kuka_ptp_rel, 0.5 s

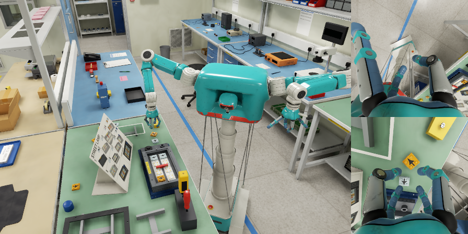R joints 85 120 -126 136 -105 52 118, 195 -485 96, -1 -1 -100, -7 100 0, 48, tips 0 -31 123, 30 0 124, 0 31 123, -31 0 124. L joints 109 98 -92 134 -66 86 74, 301 339 312, -1 0 -100, 94 34 -1, 22, tips 0 18 123, 95 0 110, 0 -18 124, -96 0 108. Torso joints 531. Base. Camera 1510 196 1071, -79 -31 -53, -35 94 -3

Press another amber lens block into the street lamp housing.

R: PTP_REL {A1 -5.46, A2 -3.46, A3 -1.35, A4 -2.08, A5 -4.34, A6 -6.51, A7 3.44}
R: GRIP(47.9)
L: PTP_REL {A1 0.06, A2 0.05, A3 0.04, A4 0.09, A5 0.05, A6 0.04, A7 0.06}
L: GRIP(22.4)
